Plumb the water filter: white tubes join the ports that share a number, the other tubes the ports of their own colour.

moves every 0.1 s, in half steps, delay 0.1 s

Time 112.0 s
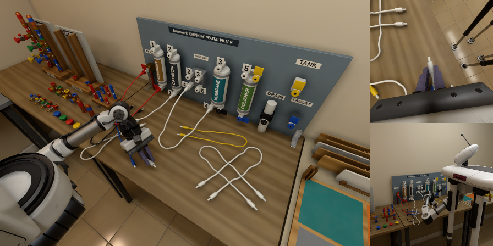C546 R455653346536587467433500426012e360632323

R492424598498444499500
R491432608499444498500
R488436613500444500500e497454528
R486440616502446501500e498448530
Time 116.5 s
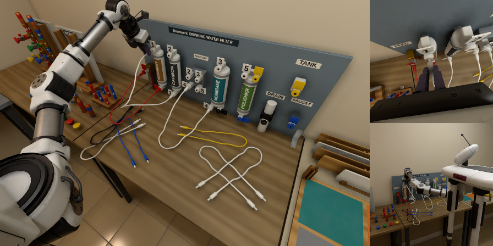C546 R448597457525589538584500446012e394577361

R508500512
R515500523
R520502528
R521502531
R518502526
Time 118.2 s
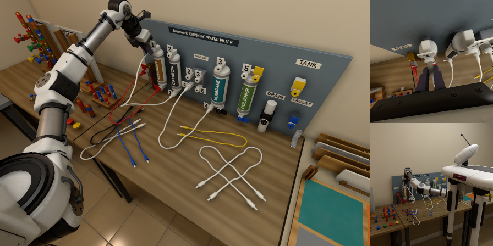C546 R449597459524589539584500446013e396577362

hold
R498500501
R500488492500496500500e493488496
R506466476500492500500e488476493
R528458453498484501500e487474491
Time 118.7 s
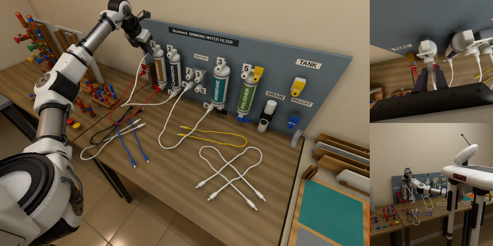C546 R450596459525589539584500447019e396577362

R562470431496474501500e494480493
R586498420494466502500e509486502
R596520419495464504500e520490505
R594534418494464502500
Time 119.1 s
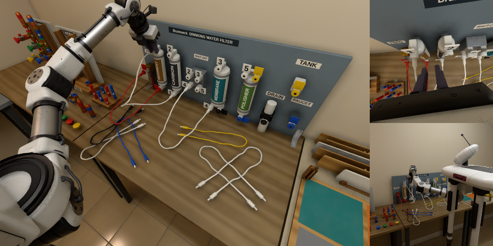C546 R460591447518589541592500461019e394573360

R591542417494464502500
R587548418492464502500
R589552415492464500500e554504516
R587554416492464500500e560502515
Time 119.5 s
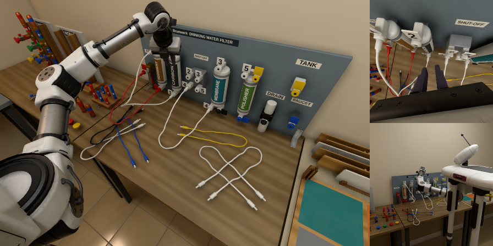C546 R478599430506591541599500485019e401573363

R584554414492466500500
R584556414492466500500
R585558416492466500500e578520512
R585558418491468498500e579512507
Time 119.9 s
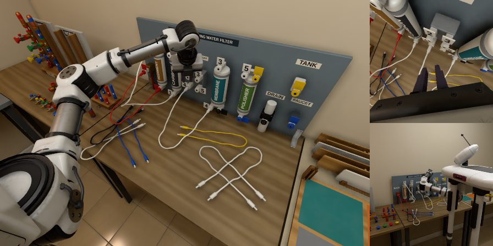C546 R496610414496593537600500509019e414575366

R585560418491468498500e584498502
R587560418491466498500e589504498
R590558421493466496500e590520496
R593560424491466496500e593534491
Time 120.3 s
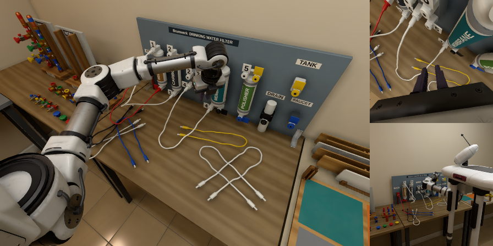C546 R513622397489595530595501532019e431577367

R596558428490468494500e598538485
R599558431490468494500e602536478
R603556436490466492500e600532470
R606556440490466492500
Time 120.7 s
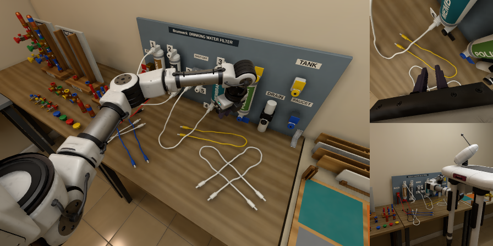C546 R532633383487597521585500553019e451584364

R609554445489466491500
R611556451489466491500
R607558458491464490500e595530438
R587554470493468491500
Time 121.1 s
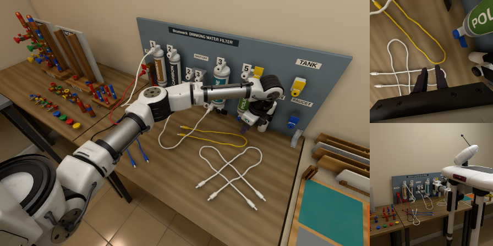C546 R554645372488599510570501572019e472591355

R557546482496474493500
R529532494498482494500
R513514501
hold
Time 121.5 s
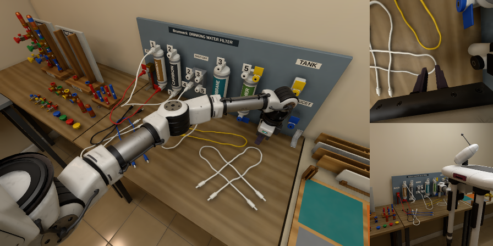C546 R567654367491599505555501583019e484595345

R500500500
hold
hold
hold
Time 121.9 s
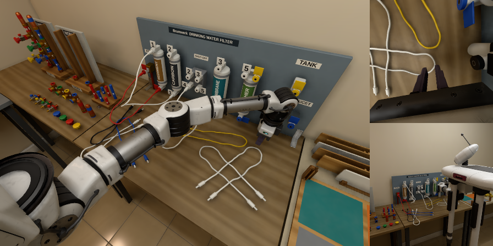C546 R568654367492600505554500584019e484596345

R501500502500518500500
R501502502500536500500
R501502502500550500500
R501504502500554500500
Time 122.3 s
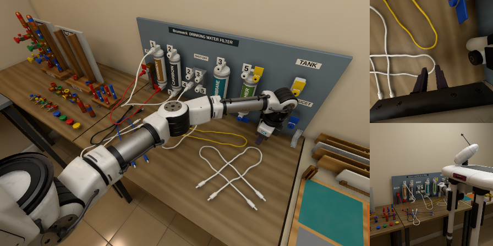C546 R568655367493600506567500574019e484596346

R501504502500554500500e492494508
R501504502499554498500
R501502504499554498500
R501502504499554498500
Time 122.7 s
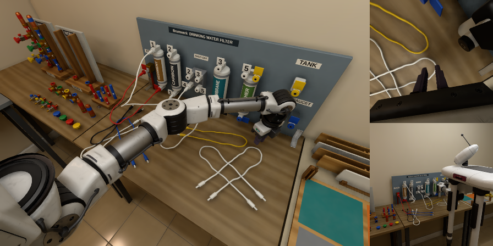C546 R568655368496600508590500544019e482595347

R502504501500554500500
R502504501502554499500
R502502501502554499500e488498508
R501502502500554500500
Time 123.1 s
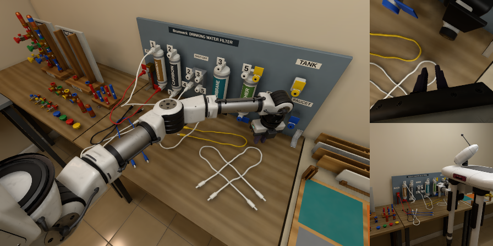C546 R568656368499599510600500508019e480596349

R501504502500556500500
R502506501500556500500
R502504501500554500500e487498506
R500504500500554500500
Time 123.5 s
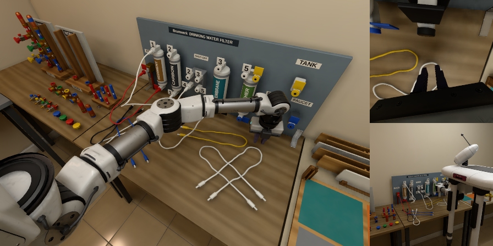C546 R569657368503599510595500469019e478597350

R500504500500554500500
R502506499499554498500
R502504501499554498500
R501506502500554500500e491498505
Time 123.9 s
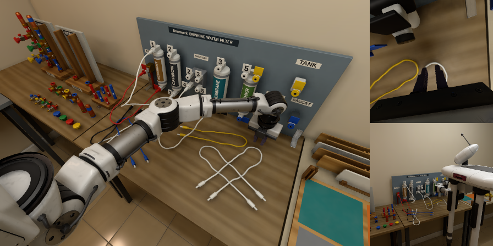C546 R569658368507599508577500437019e476597352

R500506500500556500500
R500506500500556500500
R500506500500554500500
R500506500500554500500
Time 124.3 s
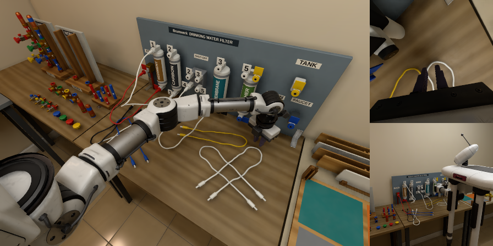C546 R569659368509600505548500412019e475597352

R500508500500554500500
R500508500500554500500e500500500
R502510499499554498500e500502500
R502512501499554498500e499504498
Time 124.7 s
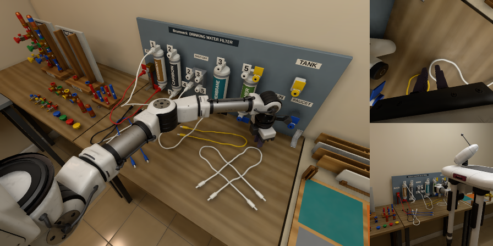C546 R569661368509600501512500401019e474599352

R500520500500554500500e501510496
R500526500500552500500e507512494
R500536500500538500500e502518493
R498542501500522500500e505518495
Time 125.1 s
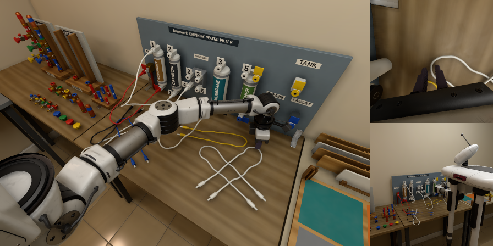C546 R569665369510600497476500403019e475600352

R500530500500510500500e503514495
R500512500
hold
hold
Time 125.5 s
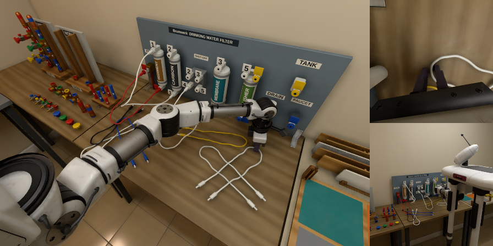C546 R569670369509600497469500405019e476603351

hold
R500500500500500500481
hold
hold
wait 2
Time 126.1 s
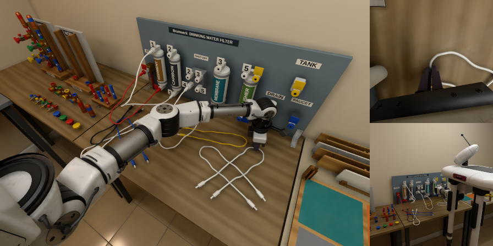C546 R569670369509600497469500405005e476603351

hold
R499482498
R499452496
R496414493
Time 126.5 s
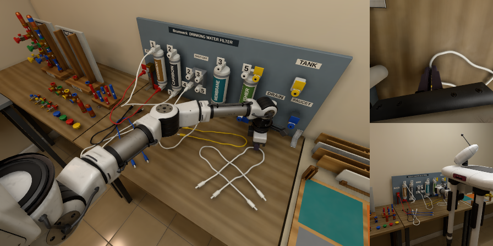C546 R569668368509600497469500405005e476602351

R492388488e488442516
R489374482
R485370477
R485370475500498500500
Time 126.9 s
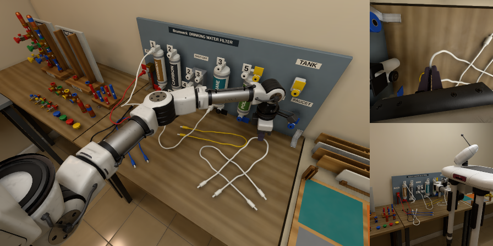C546 R567645365510599497470500405005e473593354

R484372473500496500500e491434505
R484372473500492500500e492430500
R482372474500488500500e491428496
R481374470498484501500
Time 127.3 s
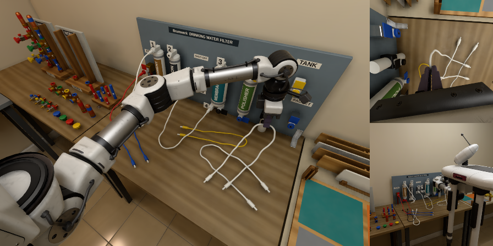C546 R564619360510599498473500404005e470580355

R480374466499480502500
R477382454501474502500
R469392440500466500500e487438491
R463410425500460500500e478442494
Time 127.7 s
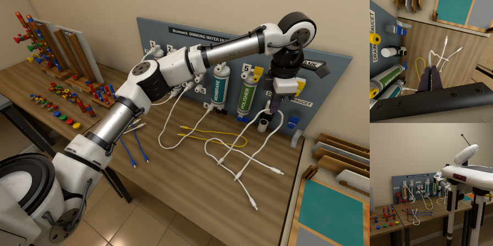C546 R560595352510600499489500401005e469567353

R457432410498456501500e476452496
R459458405499456502500e482466497
R468478413499462502500e486474495
R479492439498474501500e495486497
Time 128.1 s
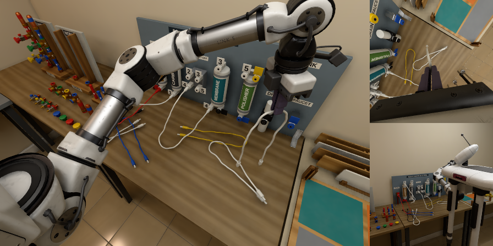C546 R552582335510600502519500402005e464557352

R490500470500486500500
hold
hold
hold
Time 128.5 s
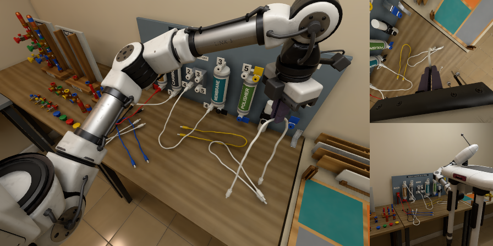C546 R550582329509600503528500404005e464555352

hold
hold
hold
hold
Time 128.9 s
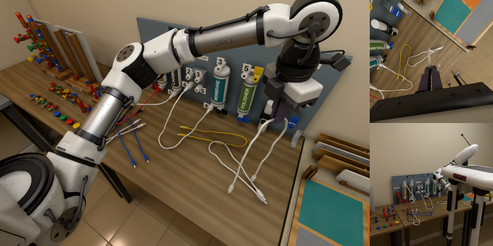C546 R550582329509600503528500404005e464555352

hold
hold
hold
hold
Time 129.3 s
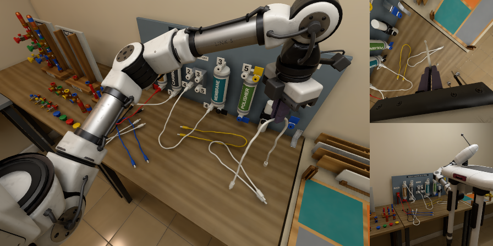C546 R550582329510599503528500404005e464555352

hold
hold
hold
hold
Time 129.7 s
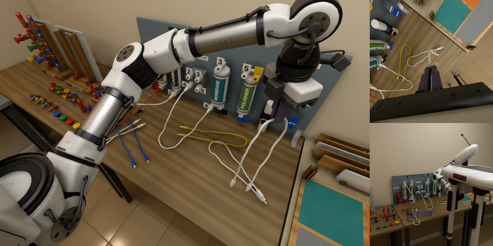C546 R550582329510600503527500404005e464555352

hold
hold
hold
hold
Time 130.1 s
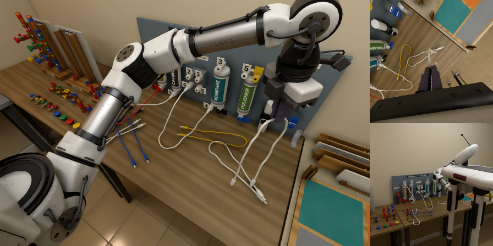C546 R550582329510600503527500404005e464555352

hold
hold
hold
hold
